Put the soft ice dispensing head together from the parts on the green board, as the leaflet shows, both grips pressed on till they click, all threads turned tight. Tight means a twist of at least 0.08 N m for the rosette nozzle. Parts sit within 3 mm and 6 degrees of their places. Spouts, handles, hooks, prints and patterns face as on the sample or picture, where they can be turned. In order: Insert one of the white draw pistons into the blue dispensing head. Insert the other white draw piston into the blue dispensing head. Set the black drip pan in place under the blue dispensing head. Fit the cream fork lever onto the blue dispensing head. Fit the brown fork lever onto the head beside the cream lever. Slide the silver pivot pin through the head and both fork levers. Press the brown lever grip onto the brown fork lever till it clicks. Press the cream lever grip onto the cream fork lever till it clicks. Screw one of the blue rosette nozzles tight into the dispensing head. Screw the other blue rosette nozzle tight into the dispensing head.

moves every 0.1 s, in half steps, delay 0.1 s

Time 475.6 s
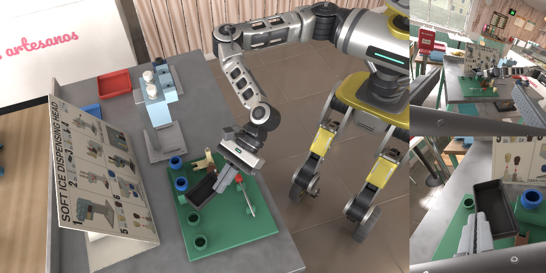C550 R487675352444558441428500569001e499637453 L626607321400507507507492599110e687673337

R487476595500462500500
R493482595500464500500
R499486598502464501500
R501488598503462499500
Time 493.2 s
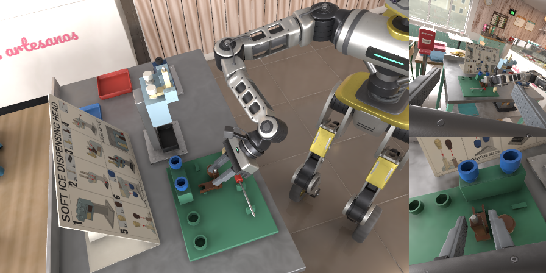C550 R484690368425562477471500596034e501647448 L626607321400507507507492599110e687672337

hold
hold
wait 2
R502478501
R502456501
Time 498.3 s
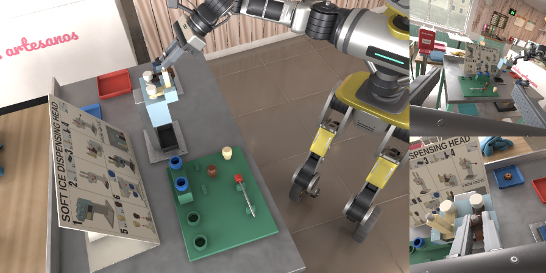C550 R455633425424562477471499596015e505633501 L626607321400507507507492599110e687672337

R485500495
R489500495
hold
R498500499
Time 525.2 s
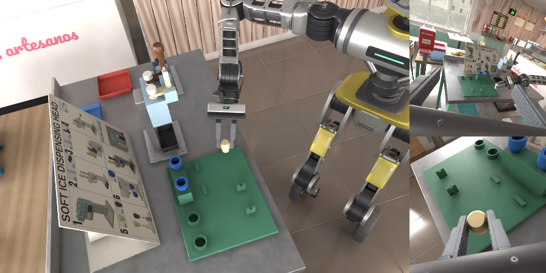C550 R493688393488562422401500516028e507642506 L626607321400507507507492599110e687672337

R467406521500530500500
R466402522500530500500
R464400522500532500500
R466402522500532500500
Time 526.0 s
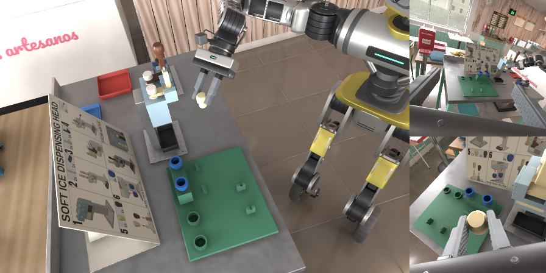C550 R479646402455562435418500557028e508636507 L626607321400507507507492599110e687672337

R467402525501532503500e485462463
R469402526501532503500
R467404525500532500500
R460410522500532500500
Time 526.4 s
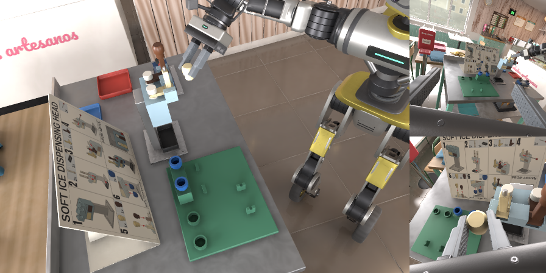C550 R472625408441562448434500575028e504630499 L626607321400507507507492599110e687672337

R455426518500530500500
R447460507500522500500
R442494499499514502500
R454518495
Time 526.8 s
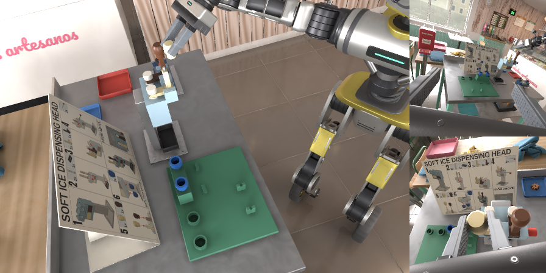C550 R462612411432562460450500586028e502623490 L626607321400507507506492599110e687672337

R477524497500502500500
R494516499500502500500
hold
hold
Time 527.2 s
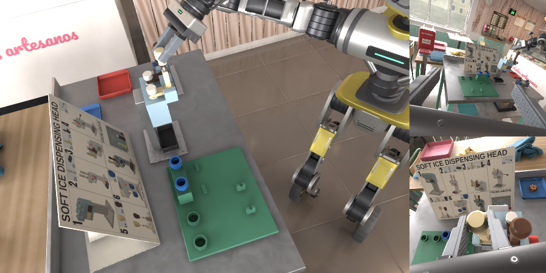C550 R457616410431562462452500588028e502624489 L626607321400507507507492599110e687672337

hold
R500510500
R498520499501500498500
R498528499
R499528497
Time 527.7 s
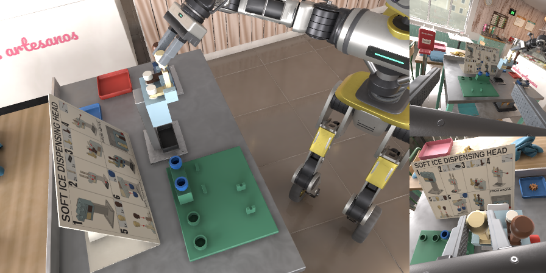C550 R457619410431562462452500588028e502625490 L626607321400507507507492599110e687672337

R498530499
R496530498
R494538498
R491542496
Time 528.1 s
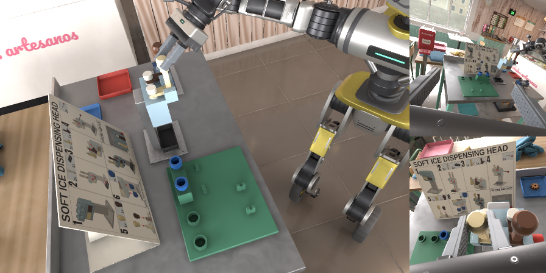C550 R457622410430560461452501588028e502627492 L627607321400507507507492599110e687672337

R494522498
R498500499
R498492499
hold
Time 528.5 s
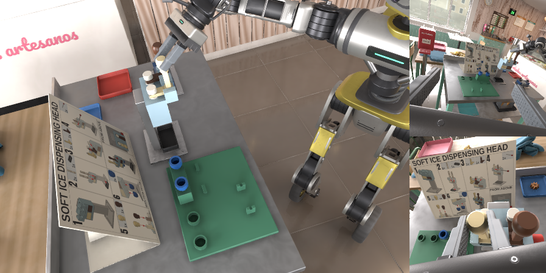C550 R457622410431562462452500588028e502627491 L626607321400507507507492599110e687673337

hold
hold
R500500500500500500500
hold
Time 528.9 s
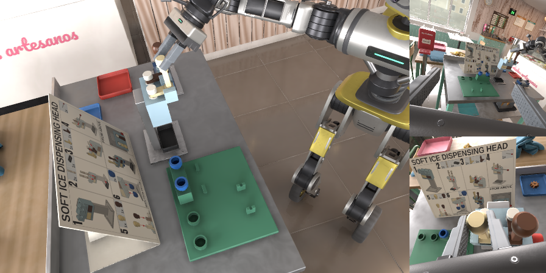C550 R457622410432563462452500588028e502626490 L626607321400507507507492599110e687672337

hold
hold
R502500501500500500512
hold
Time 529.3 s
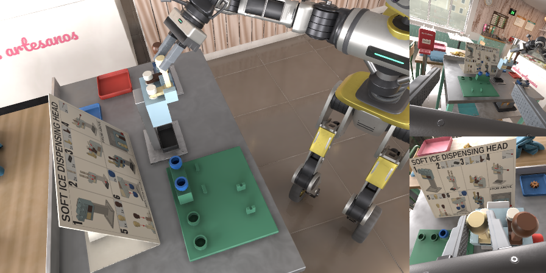C550 R456622410432563462452500588028e502627491 L626607321400507507507492599110e687672337

hold
R500498500
hold
hold
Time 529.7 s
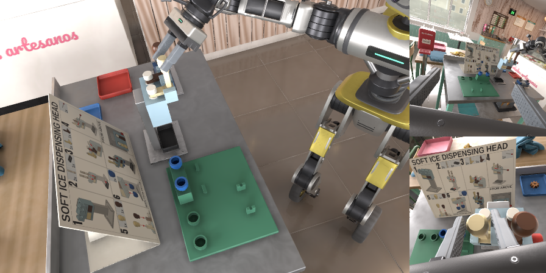C550 R457622410432563462452500588040e502627491 L626607321400507507507492599110e687672337

R502500501
R515486506
R533470514499498502510
R549466502500488504500
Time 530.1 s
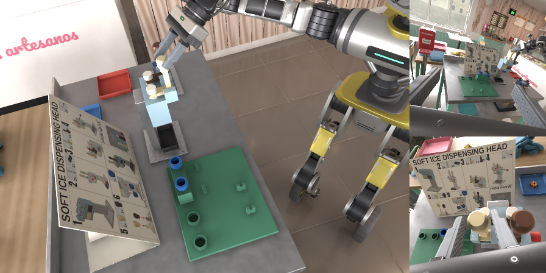C550 R459620411432563462452500587050e502626491 L626607321400507507507492599110e687672337

R555476478499478506500
R553494453499468506500
R545508437501464507500
R540514432500462509500
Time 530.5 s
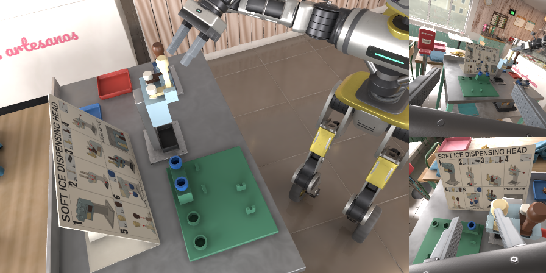C550 R470616405437559450437498577050e502625491 L626607321400507507507492599110e687672337

R540516432499460508500
R543522436497460507500
R546528439498462506500
R549534443496462505500
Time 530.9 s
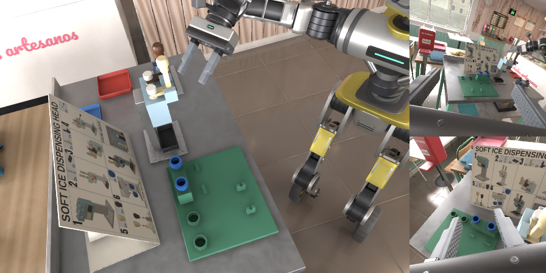C550 R479620391450555433418494556050e501627488 L626607321400507507507492599110e687672337

R550536445494460504500e499512502
R549540452493460501500
R552546455493462501500
R551552459489462500500
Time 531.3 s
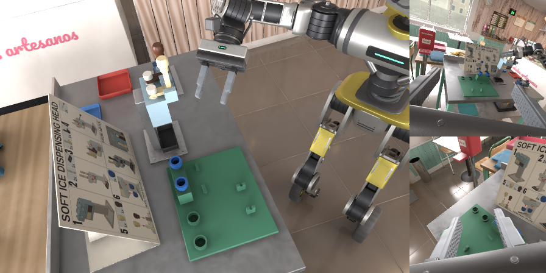C550 R490628379470552420405494531050e500630488 L626607321400507507507492599110e687672337

R552556461486462498500
R547560468483466495500
R542562474480470491500
R522568485474480489500
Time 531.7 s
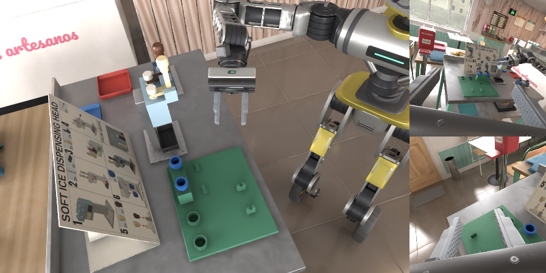C550 R500640372494543410400498506050e500636490 L626607321400507507507492599110e687672337

R498576495468490488500
R469580506470502489500
R445576515475514493500
R444560519482518496500
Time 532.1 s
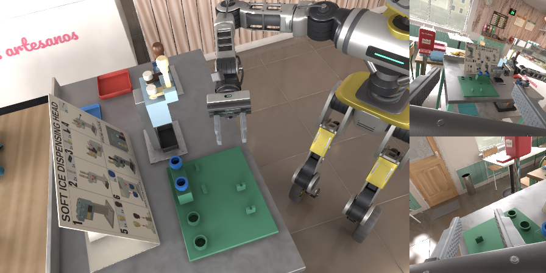C550 R497657371500523403400506501050e502644496 L626607321400507507507492599110e687672337

R453542517489516500500
R459530515493514501500
R461530516493514501500
R455532518493516501500
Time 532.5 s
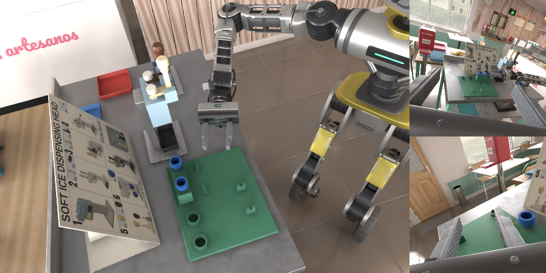C550 R488666375489515402401506512050e505649499 L626607321400507507507492599110e687672337

R447538523497518503500
R442540527498520504500
R439542530498522506500
R428550536497526507500
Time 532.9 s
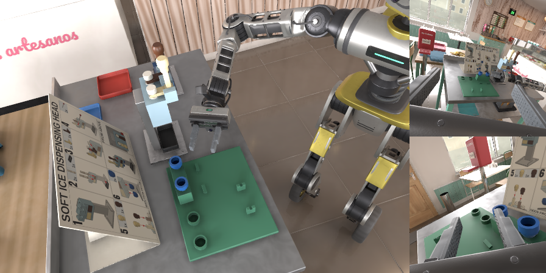C550 R477673380476512404403505524050e509661502 L626607321400507507507492599110e687672337

R422550538499526508500
R438542532499522506500
R461526520498514504500
R483514510
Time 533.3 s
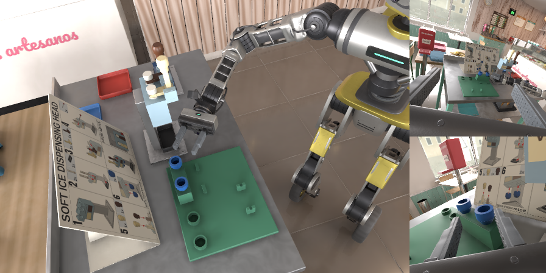C550 R463683387460509409408500540050e515674502 L626607321400507507507492599110e687672337

R495502502500502500500
R500500500
hold
hold
hold
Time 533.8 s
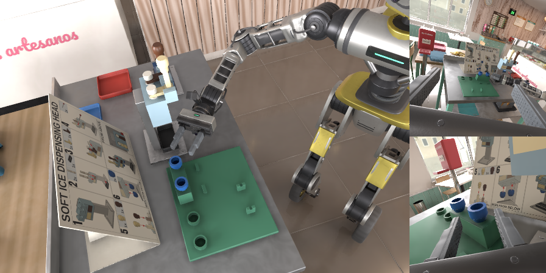C550 R462684388459509409409500541050e516676502 L626607321400507507507492599110e687672337

Re506514496
hold
R501500498e512522492
Re516528489
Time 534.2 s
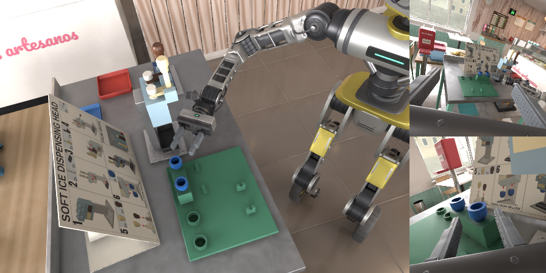C550 R461684388459509409409500541050e517677502 L626607321400507507507492599110e687672337

Re520536489
Re524540484
Re530548476
R505494498497498501500e527542477
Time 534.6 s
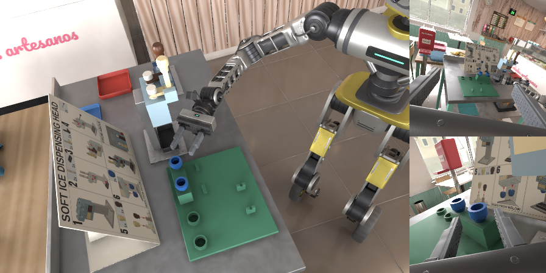C550 R462684387459509409409500541050e521684499 L626607321400507507507492599110e687672337

R516484489491496505500e514520489
R528468481483492508500e498498499
R539454476476490509500
R539444476469492511500
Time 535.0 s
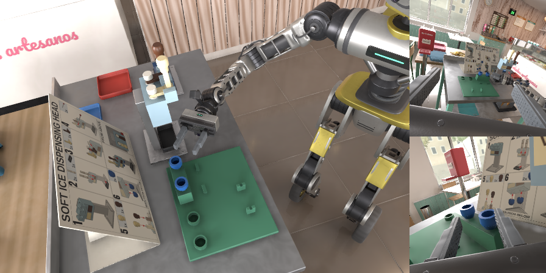C550 R466679385463500407407500537050e524689497 L626607321400507507507492599110e687672337

R533438479467498512500
R523438488467506512500
R510444498469514511500
R498454504475520507500
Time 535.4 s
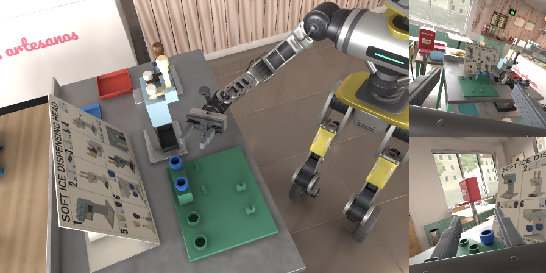C550 R472666381463475411407502538050e531699488 L626607321400507507507492599110e687672337

R488464508481526503500
R482478512486530498500
R476496516492532492500
R472518514502534486500
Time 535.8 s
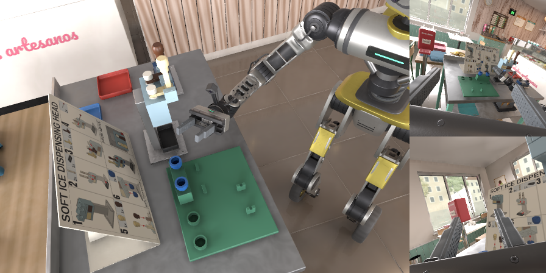C550 R469660383447464423417507555050e531699486 L626607321400507507507492599110e687672337

R474532510512532483500
R480542506518528484500
R488548503523524482500
R496554500526518481500
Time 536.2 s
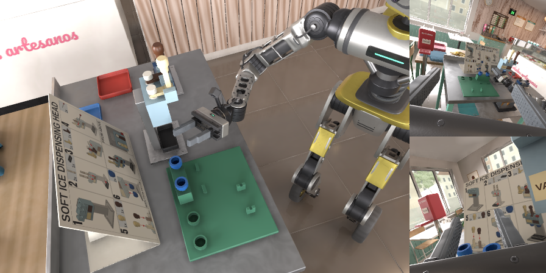C550 R464667385428477435432509573050e523692490 L626607321400507507507492599110e687672337

R501558498528512481500
R503560497528510481500
R503554493526508481500
R494546484520504485500
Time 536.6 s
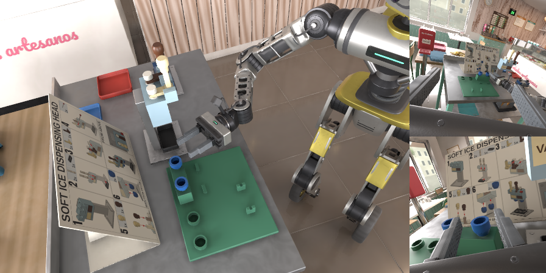C550 R464679385420501440440503580050e520689489 L626607321400507507507492599110e687672337

R474534475512502492500
R463524471
R464514473
R476510481
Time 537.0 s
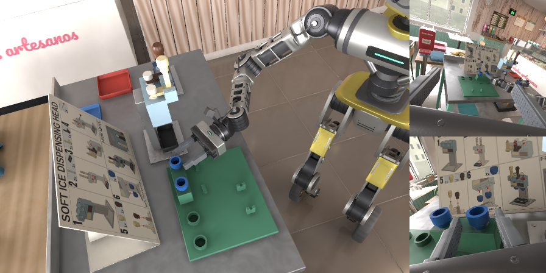C550 R459686380419509442441500581050e517688483 L626607321400507507506492599110e687672337

R488504493
hold
hold
R500498500500500500460
R500500500500500500460
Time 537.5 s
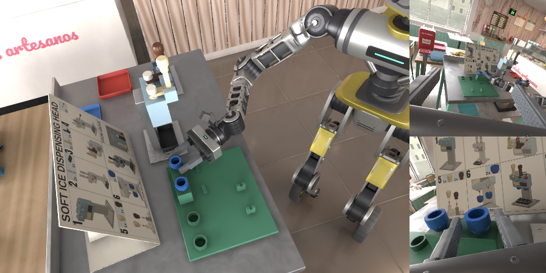C550 R457687378419509442441500581050e517689480 L626607321400507507507492599110e687672337

R500500500500500500462
hold
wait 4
R499488502500502500500
R495476507500506500500
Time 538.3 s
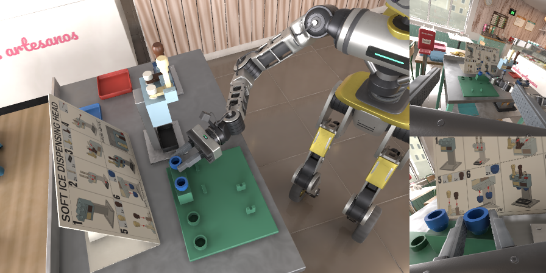C550 R456687378419509442441500581034e517689480 L626607321400507507507492599110e687672337

R492478514500514500500
R491488520500522500500
R488492528500530500500
R484492532500534500500
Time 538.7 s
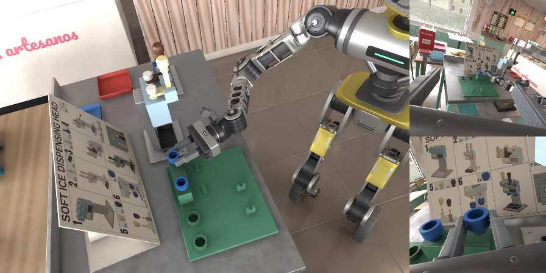C550 R455683381413509452452500587034e517689478 L626607321400507507507492599110e687672337

R485492535500536500500
R485490535500536500500
R487490536500538500500
R487492536500538500500
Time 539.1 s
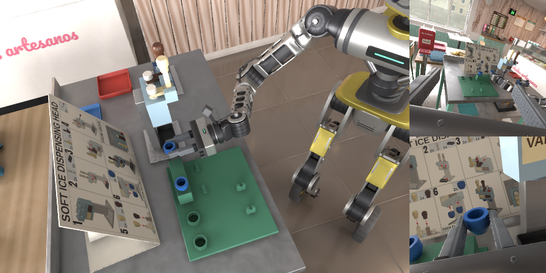C550 R452681389403509476476500597034e519692472 L626607321400507507507492599110e687672337

R489492535500536500500
R489490535500536500500
R489490536500536500500
R489492536502536501500
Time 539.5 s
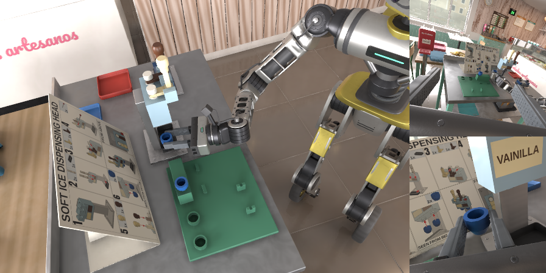C550 R449679396400509503503500600034e520693463 L626607321400507507507492599110e687672337

R491492535502536501500
R492490534500536500500
R492490534500536500500
R494492530500532500500
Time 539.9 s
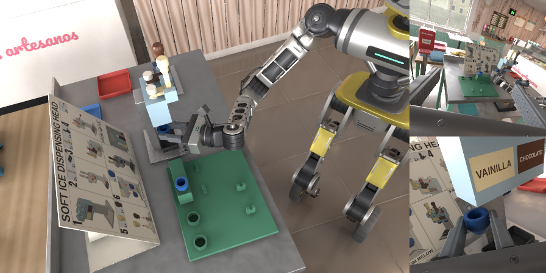C550 R447677404405509529529500596034e520691455 L626607321400507507506492599110e687672337

R497494523500524500500
R497496516500516500500
R499498508500508500500
hold
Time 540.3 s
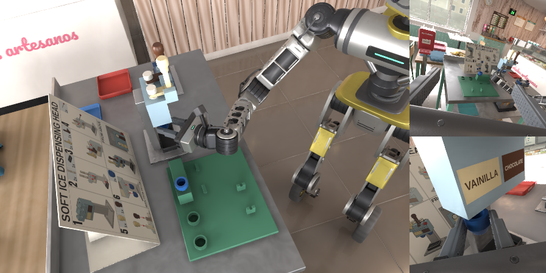C550 R446676408411509544544499590034e520689450 L626607321400507507507492599110e687672337

hold
R498488499500500500500
R498478499500502500500
R500478500499498502500
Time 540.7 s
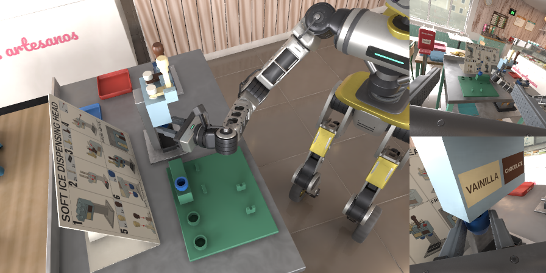C550 R446674408411509545545499589034e519689449 L626607321400507507507492599110e687672337

R500486500499492502500
R498492499500482500500
R498494499500474500500
R496494498500468500500
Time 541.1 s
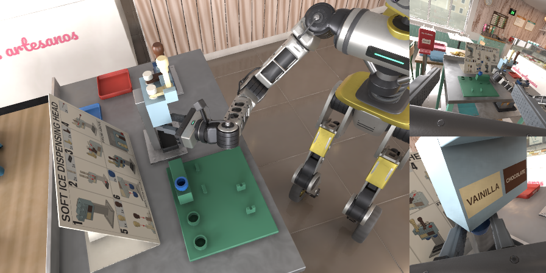C550 R446672408407509537537500593034e519689452 L626607321400507507507492599110e687672337

R498494499502466501500
R498494499502466501500
R498494499502470501500
R498500499502480501500
